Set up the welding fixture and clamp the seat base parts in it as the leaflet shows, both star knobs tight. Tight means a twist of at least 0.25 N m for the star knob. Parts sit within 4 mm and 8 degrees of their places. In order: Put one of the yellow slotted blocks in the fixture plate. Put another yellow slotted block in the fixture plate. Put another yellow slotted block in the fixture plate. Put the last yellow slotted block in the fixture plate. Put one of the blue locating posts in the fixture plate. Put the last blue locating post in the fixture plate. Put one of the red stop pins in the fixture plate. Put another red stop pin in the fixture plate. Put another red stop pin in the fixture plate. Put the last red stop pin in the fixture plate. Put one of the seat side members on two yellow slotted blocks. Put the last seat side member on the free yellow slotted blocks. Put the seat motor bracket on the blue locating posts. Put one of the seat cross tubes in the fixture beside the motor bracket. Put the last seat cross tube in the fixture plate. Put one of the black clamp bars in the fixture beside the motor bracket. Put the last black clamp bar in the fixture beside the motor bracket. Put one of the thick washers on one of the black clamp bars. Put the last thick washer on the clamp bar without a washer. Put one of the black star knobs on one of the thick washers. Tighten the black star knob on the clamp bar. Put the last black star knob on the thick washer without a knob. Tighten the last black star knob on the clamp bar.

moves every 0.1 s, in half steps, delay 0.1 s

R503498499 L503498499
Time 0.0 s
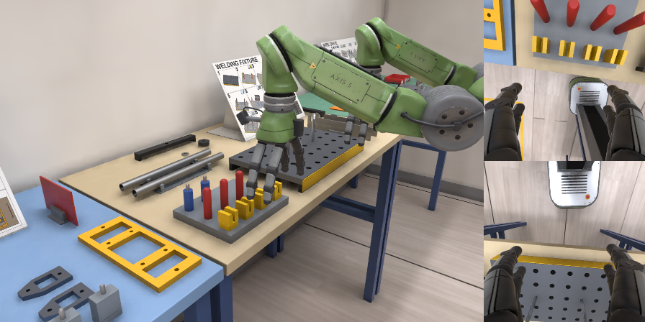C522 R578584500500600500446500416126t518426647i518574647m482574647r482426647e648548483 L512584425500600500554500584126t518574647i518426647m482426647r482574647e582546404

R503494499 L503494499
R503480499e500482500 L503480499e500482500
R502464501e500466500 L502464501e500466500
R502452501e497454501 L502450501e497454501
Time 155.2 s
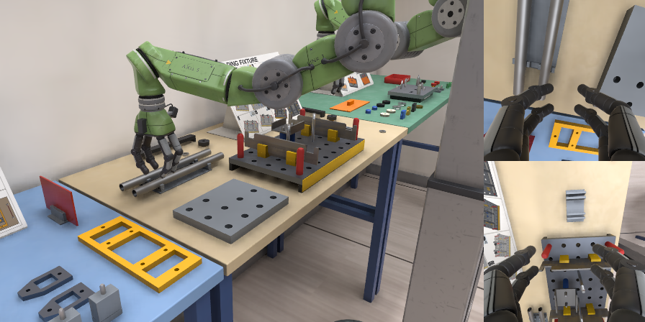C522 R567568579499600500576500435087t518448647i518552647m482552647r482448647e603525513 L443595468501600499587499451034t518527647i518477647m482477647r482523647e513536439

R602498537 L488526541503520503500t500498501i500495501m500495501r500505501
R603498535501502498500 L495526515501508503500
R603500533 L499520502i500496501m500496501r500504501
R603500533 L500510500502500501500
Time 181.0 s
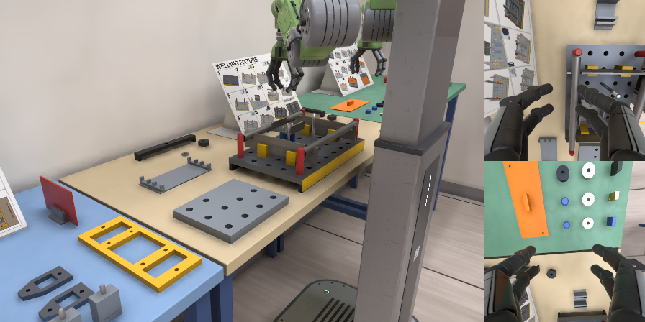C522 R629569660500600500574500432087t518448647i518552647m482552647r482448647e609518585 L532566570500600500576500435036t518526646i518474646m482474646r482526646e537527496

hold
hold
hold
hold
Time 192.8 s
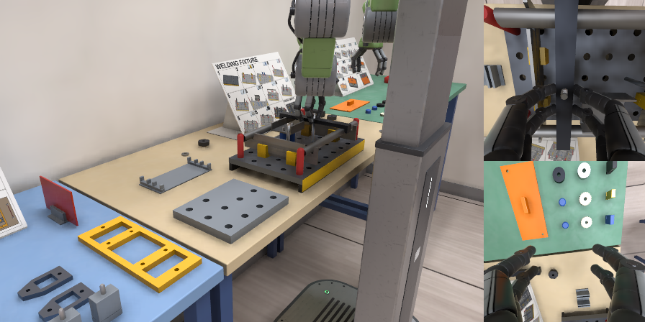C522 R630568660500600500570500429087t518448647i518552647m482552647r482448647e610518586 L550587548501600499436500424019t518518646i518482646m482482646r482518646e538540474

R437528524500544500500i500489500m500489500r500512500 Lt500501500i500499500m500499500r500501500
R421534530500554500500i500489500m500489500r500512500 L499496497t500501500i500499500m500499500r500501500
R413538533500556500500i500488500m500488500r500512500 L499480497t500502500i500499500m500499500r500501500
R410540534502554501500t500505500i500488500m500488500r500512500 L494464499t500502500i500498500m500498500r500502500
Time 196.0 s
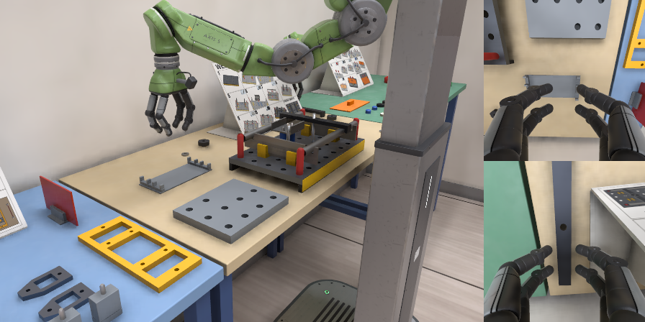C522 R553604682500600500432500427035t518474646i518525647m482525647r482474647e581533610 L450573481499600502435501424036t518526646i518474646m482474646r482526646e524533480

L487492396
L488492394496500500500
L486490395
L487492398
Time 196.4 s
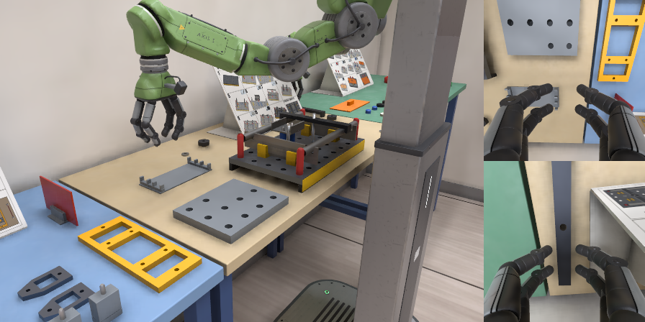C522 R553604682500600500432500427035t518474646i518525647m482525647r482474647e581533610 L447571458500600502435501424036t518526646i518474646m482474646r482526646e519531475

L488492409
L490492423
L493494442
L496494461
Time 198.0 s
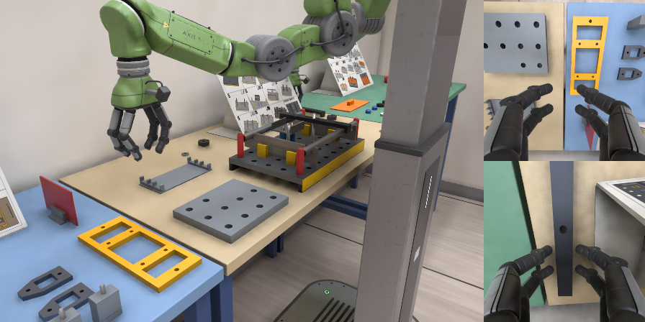C522 R553610682500600500432500427035t518474646i518525647m482525647r482474647e581534611 L444569433500600500435500424036t518526646i518474646m482474646r482526646e510529466

hold
Rt500502500i500497500m500496500r500503500
Rt500508500i500494500m500494500r500505500
Rt500505500r500505500
Rt500505500i500494500m500494500r500505500
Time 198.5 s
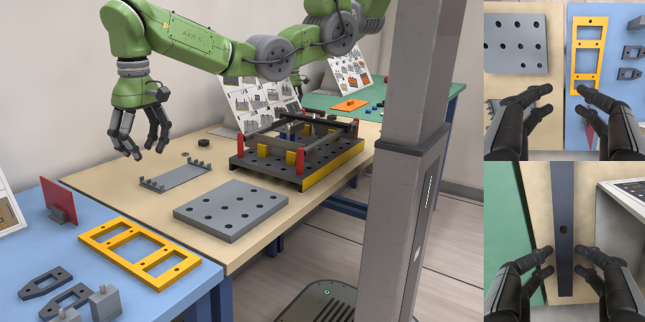C522 R553610682500600500432500427030t518477646i518523647m482523647r482476647e581534611 L444569433500600500435500424036t518526646i518474646m482474646r482526646e510529466

Rt500504500i500495500m500495500r500505500
Rt500501499i500498499m500498499r500502499
Rt500510496i500484493m500484493r500515494
Rt500519491i500472486m500472486r500527487
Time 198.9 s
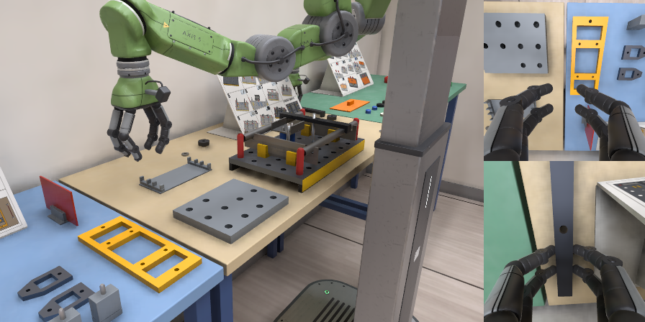C522 R553610682500600500432500427023t518480647i518520647m482519647r482480647e581534611 L444569433500600500435500424036t518526646i518474646m482474646r482526646e510529466

Rt500524489i500466482m500466482r500533483
Rt500526488i500465481m500465481r500535481
Ri500465481r500535481
Rt500525488m500465481r500535481
hold
R503496499
R508482501
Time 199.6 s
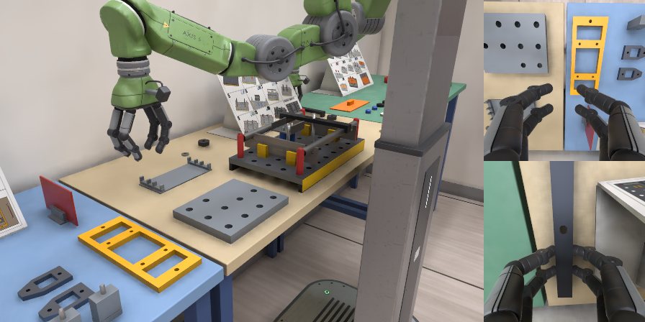C522 R553610682500600500432500427020t518482646i518518646m482517646r482482646e581534611 L444569433500600500435500424036t518526646i518474646m482474646r482526646e510529466

R515466505
R529448509
R541432512
R547422517
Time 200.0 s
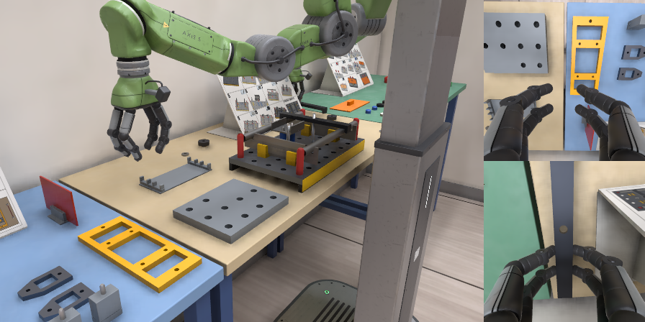C522 R556604683500600501432500427020t518482646i518518646m482517646r482482646e583533610 L444569433500600500435500424036t518526646i518474646m482474646r482526646e510529466

R551418518499502497500
R555416520499508497500
R555412520498514499500 L501500498
R549408509498522499500
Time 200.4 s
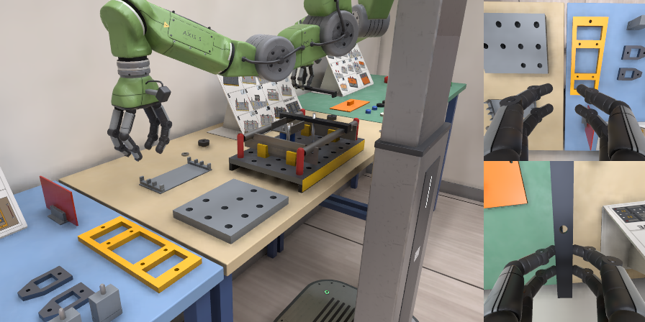C522 R567587687500600501430501429020t518482646i518518646m482517646r482482646e587529612 L444569433500600500435500424036t518526646i518474646m482474646r482526646e510529466

R539408491498528499500
R511424457498520499500
R481444426498510499500
R459466410498500499500
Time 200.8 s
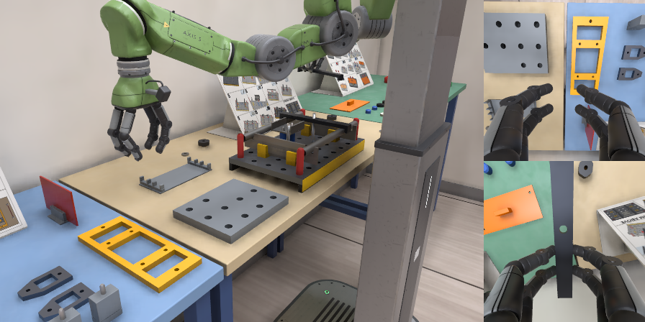C522 R574569685499600501419500441020t518482646i518518646m482517646r482482646e590524610 L444569433500600500435500424036t518526646i518474646m482474646r482526646e510529466

R448478405498494499500
R446490406496490498500
R445496407496488498500
R444500409496486498500
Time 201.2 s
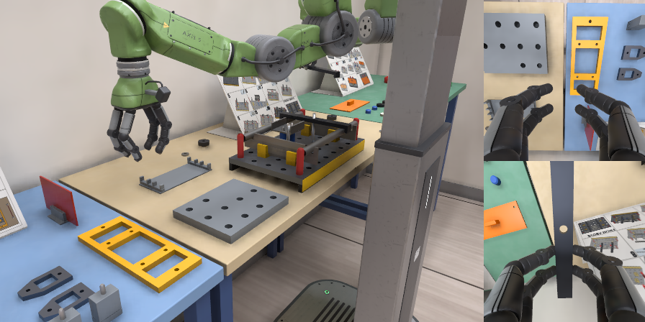C522 R564563665500600502421501439020t518482646i518518646m482517646r482482646e588526595 L444569433500600500435500424036t518526646i518474646m482474646r482526646e510529466

R444500409496486500500
R444498409496486500500
R444498409498488499500
R443500407498488499500
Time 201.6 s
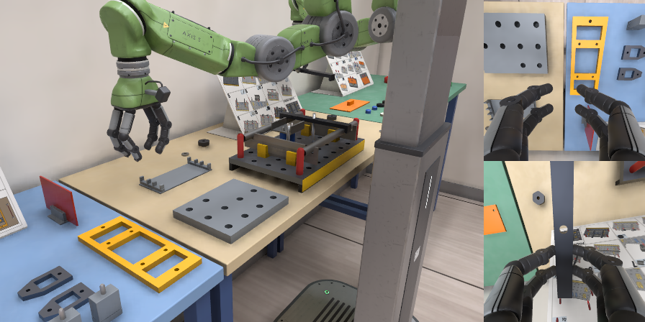C522 R552563645500600502428501431020t518482646i518518646m482517646r482482646e588528581 L444569433500600500435500424036t518526646i518474646m482474646r482526646e510529466

R445500407496486500500
R444500409496486500500
R444500409498486499500e504484462 Le500502500
R448500406498486499500
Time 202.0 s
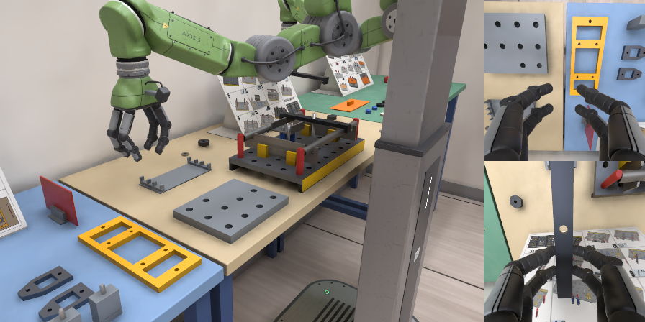C522 R540563625500600501435501424020t518482646i518518646m482517646r482482646e588529571 L444569433500600500435500424036t518526646i518474646m482474646r482526646e510529466

R450500405497486501500
R450502405497484501500
R453502404497482501500
R458504402497482501500
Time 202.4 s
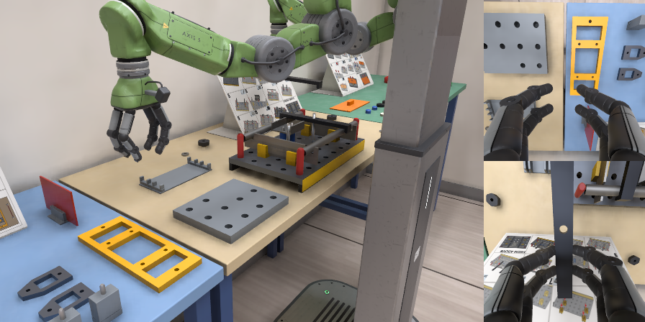C522 R528563605500600502443501418020t518482646i518518646m482517646r482482646e589528565 L444569433500600500435500424036t518526646i518474646m482474646r482526646e510529466

R466506399498480499500
R480512397498484499500
R492516396497490501500e515512481
R498518401497498501500e516514483
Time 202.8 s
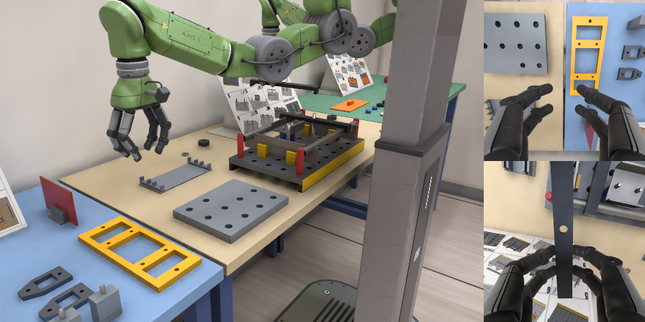C522 R520565583500600502455502411020t518482646i518518646m482517646r482482646e589530560 L444569433500600500435500424036t518526646i518474646m482474646r482526646e510529466

R499518403497506501500e510514487 Le502494501
R500520408498512499500e508510488
R500518412498514499500e502506490
R502518413496512498500e502504490
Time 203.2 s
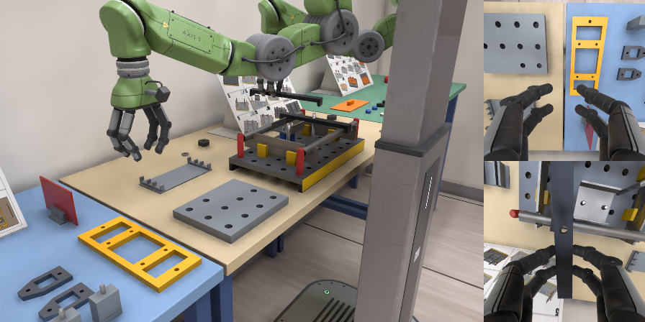C522 R520569562500600502452502412020t518482646i518518646m482517646r482482646e592532557 L444569433500600500435500424036t518526646i518474646m482474646r482526646e510528466

R502518413497512501500e500502491
R499518414497512501500e493504490
R501518415497512501500e488502488
R501514419497512501500e486504487
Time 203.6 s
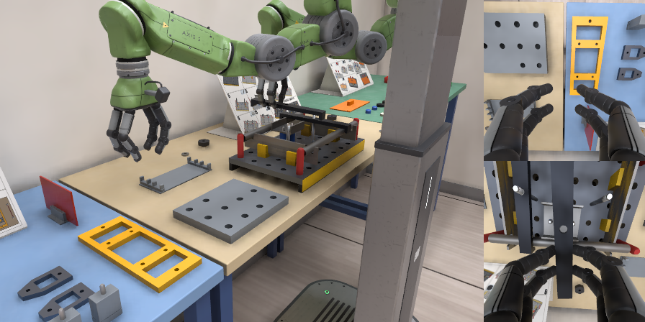C522 R519574542500600502444501417020t518482646i518518646m482517646r482482646e592533555 L444569433500600500435500424036t518526646i518474646m482474646r482526646e510528466

R500514426497512501500
R500512441498508499500
R501506459498506499500
R503506479t500526487r500534482
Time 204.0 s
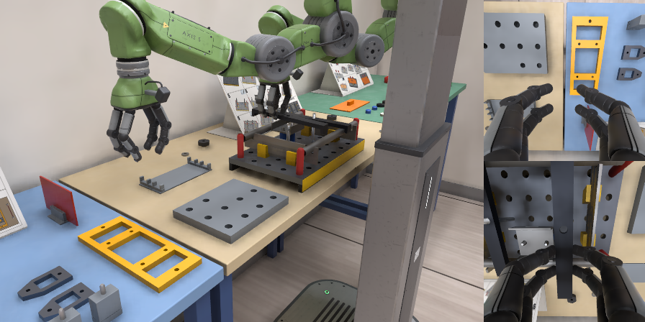C522 R519577526500600502437501422020t518482646i518518646m482517646r482482646e589535552 L444569433500600500435500424036t518526646i518474646m482474646r482526646e510528466

R502506495
R504502502
R504500502
hold
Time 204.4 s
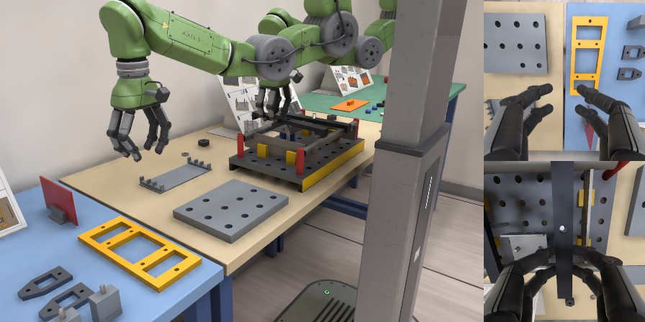C522 R519578524500600501436501423020t518482646i518518646m482517646r482482646e588536551 L444569433500600500435500424036t518526646i518474646m482474646r482526646e510528466

hold
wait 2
R504498502
R505498502
R505498502
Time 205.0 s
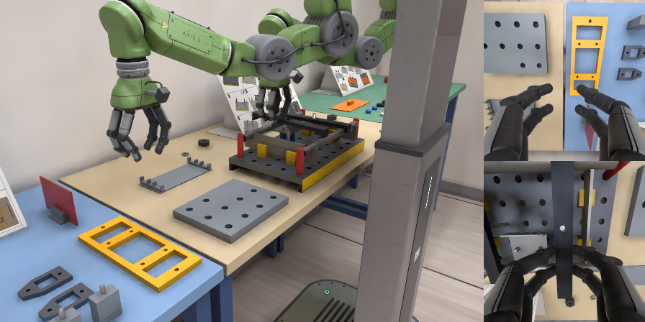C522 R519579524500600501436501423020t518482646i518518646m482517646r482482646e588536551 L444569433500600500435500424036t518526646i518474646m482474646r482526646e510528466

hold
hold
hold
R504504502496498498500
R504512502492498499500
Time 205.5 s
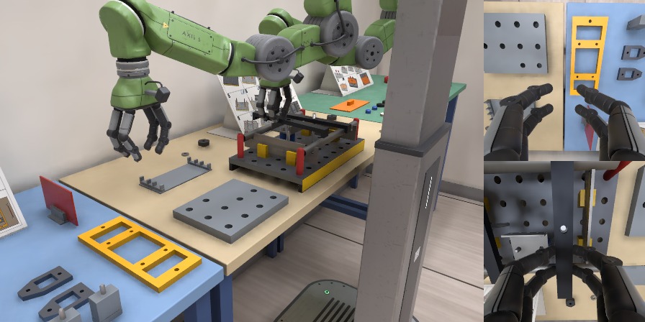C522 R519579524500600501437501423020t518482646i518518646m482517646r482482646e588536551 L444569433500600500435500424036t518526646i518474646m482474646r482526646e510528466

R504516500
R504516502498500499500
R504516502
R503518499
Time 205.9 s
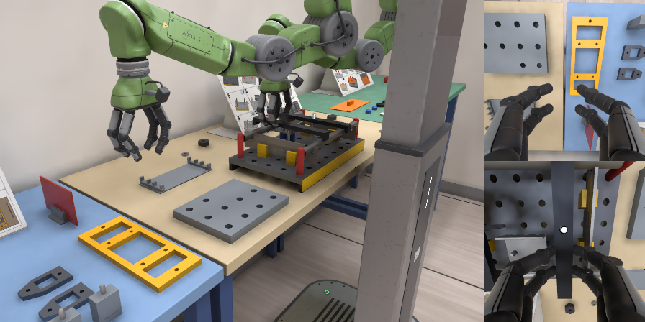C522 R520583524501600498437499422019t518482646i518518646m482517646r482482646e589539552 L444569433500600500435500424036t518526646i518474646m482474646r482526646e510528466

R503518499
R502514501
R504508502
hold
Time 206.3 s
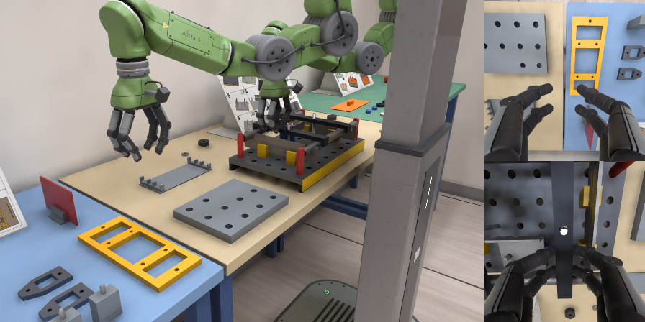C522 R519587524501600498437499422019t518482646i518518646m482517646r482482646e589541552 L444569433500600500435500424036t518526646i518474646m482474646r482526646e510528466

hold
R502500501t500514495i500481493m500481493r500518493
Rt500499500i500499500m500499500r500501500
Ri500501500m500501500r500499500
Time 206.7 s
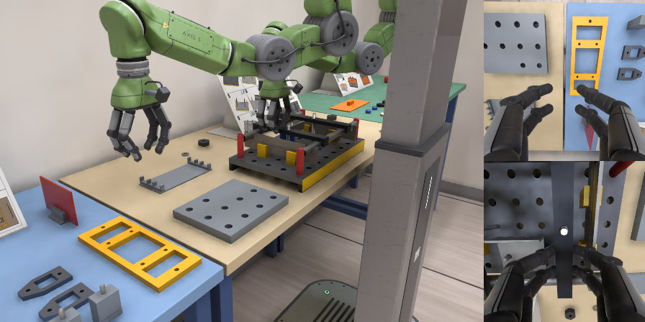C522 R519587524501600497437499422020t518482646i518518646m482518646r482482646e589541552 L444569433500600500435500424036t518526646i518474646m482474646r482526646e510528466

Rt500499500i500501500m500501500r500499500
Rt500499500i500501500m500501500r500499500
Rt500498500i500502500m500502500r500498500
Rt500494500i500506500m500506500r500495500
Rm500506500r500495500
hold
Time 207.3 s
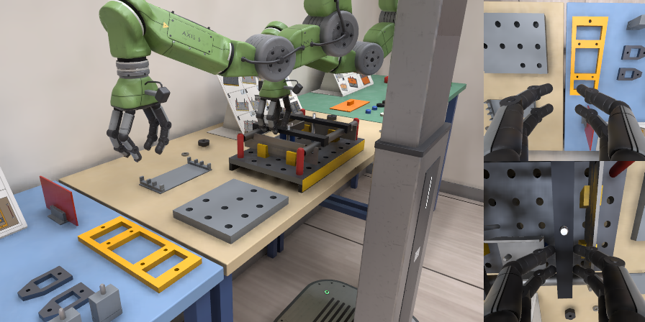C522 R519587524501600497437499422029t518478646i518522647m482522646r482478646e589541552 L444569433500600500435500424036t518526646i518474646m482474646r482526646e510528466

R504498500m500502500
hold
hold
R502490501
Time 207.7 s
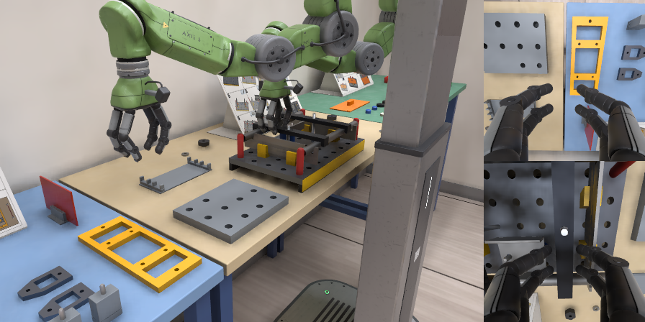C522 R520587524501600497437499422036t518474646i518526647m482526647r482474646e590541552 L444569433500600500435500424036t518526646i518474646m482474646r482526646e510528466

R502474501
R503462499
R503454499
R502454501
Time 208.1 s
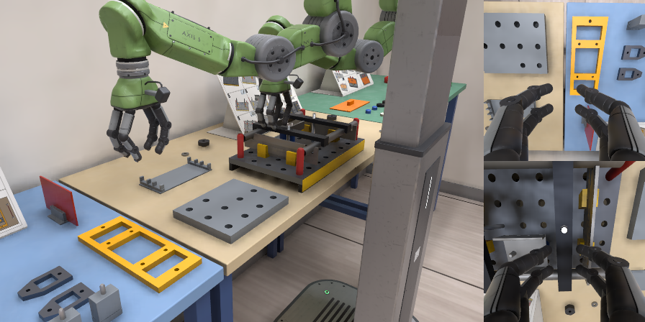C522 R520582524501600497437499422036t518474646i518526647m482526647r482474646e589539552 L444569433500600500435500424036t518526646i518474646m482474646r482526646e510528466

R502466501
R503480499
R503490499
hold
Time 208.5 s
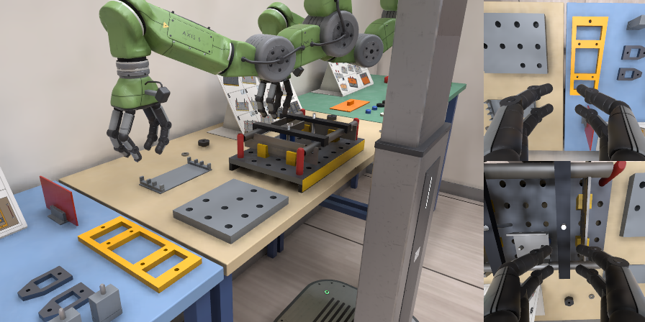C522 R519575524501600497437499422036t518474646i518526647m482526647r482474646e588535552 L444569433500600500435500424036t518526646i518474646m482474646r482526646e510528466

hold
hold
Rt500493503i500507502m500507502r500493503
Rt500481504i500522504m500522504r500478504
Rt500465503i500537502m500538502r500466502
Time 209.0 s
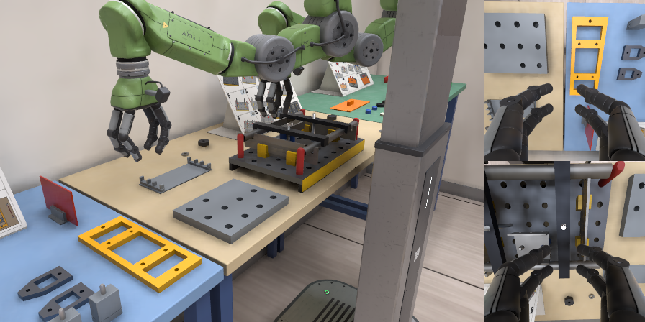C522 R520574524501600497437499422044t518470648i518530648m482529648r482471648e588534552 L444569433500600500435500424036t518526646i518474646m482474646r482526646e510528466

Rt500463499i500539498m500539498r500463498
Rt500472496i500528496m500528496r500471496
Rt500485497
Rt500493498
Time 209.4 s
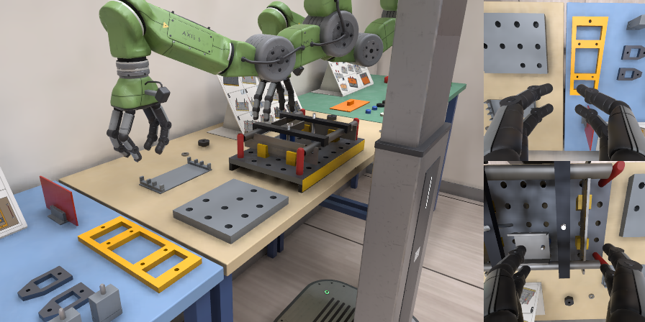C522 R520574524501600497437499422125t518430648i518571648m482571648r482430648e588534552 L444569433500600500435500424036t518526646i518474646m482474646r482526646e510528466

hold
hold
Rt500501500
Rt500501500 B494503500
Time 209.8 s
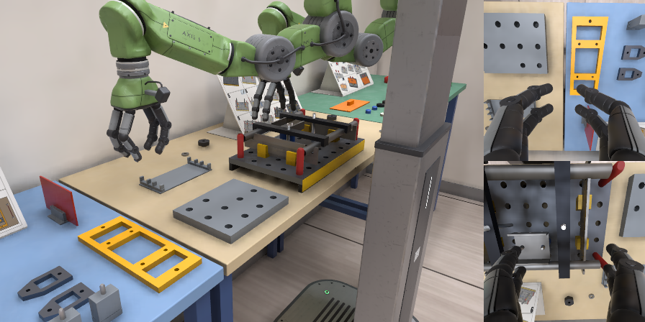C522 R520574524501600497437499422126t518425647i518573647m482573647r482427646e588534552 L444569433500600500435500424036t518526646i518474646m482474646r482526646e510528466

B482508500
B470514500
R509496489 B460519500
B451523500
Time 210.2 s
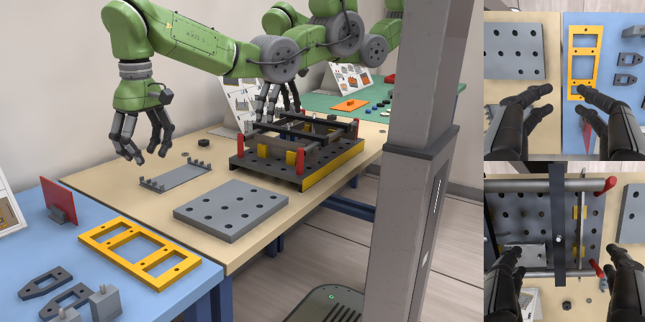C522 R523574516501600497437498422126t518426647i518573647m482573647r482427646e591534545 L447569425500600499435500424036t518526646i518474646m482474646r482526646e513528459

B446525499
B445526499
B446525500
B451522500
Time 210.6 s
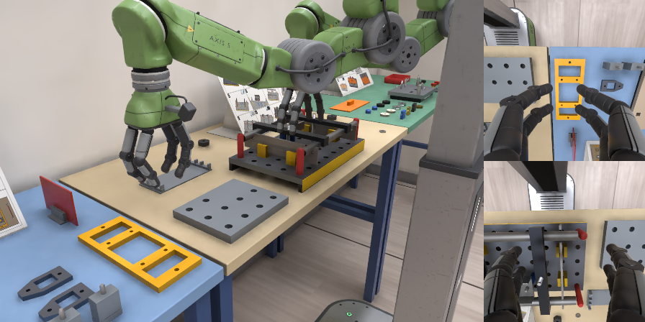C522 R536574490501600498437499422126t518426647i518573647m482573647r482427646e602534522 L460569399500600500435500424036t518526646i518474646m482474646r482526646e524528436

B459519499
B469515500
B480510500
B491504500
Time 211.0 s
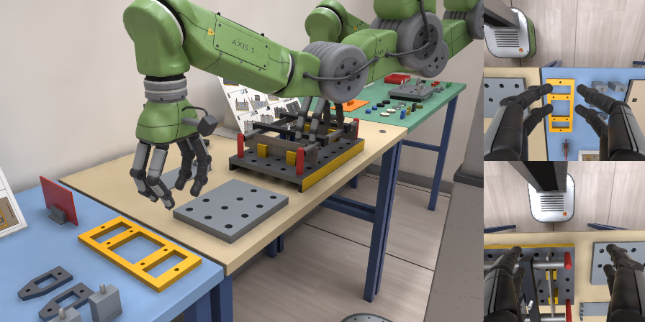C522 R544574474501600498437499422126t518426647i518573647m482573647r482427646e611534504 L468569383500600501435500424036t518526646i518474646m482474646r482526646e533528418

hold
hold
hold
hold
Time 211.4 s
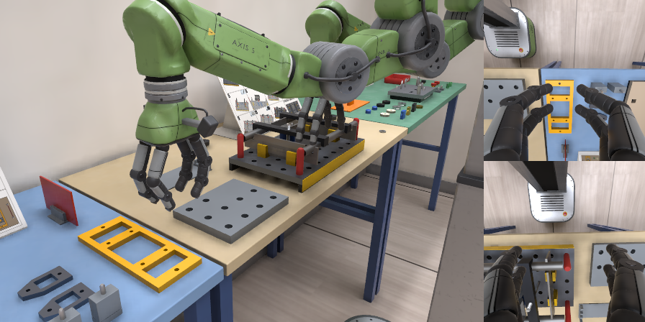C522 R544574475501600497437499423126t518426647i518573647m482573647r482427646e612534501 L467569383500600500435500424036t518526646i518474646m482474646r482526646e534528416

hold
hold
hold
hold
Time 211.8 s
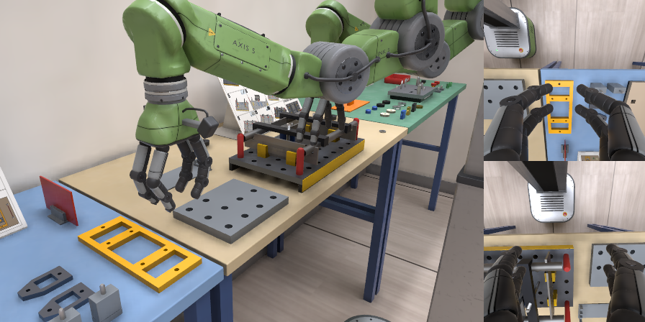C522 R544574473501600498437499422126t518426647i518573647m482573647r482427646e612534501 L468569382500600500435500424036t518526646i518474646m482474646r482526646e534528416

hold
R505500524t500506500i500495500m500495500r500506500
R506502546t500511500i500489500m500489500r500512500e518490513 Le498502499
R510504570t500511500i500489500m500489500r500512500e525488518 Le498504499
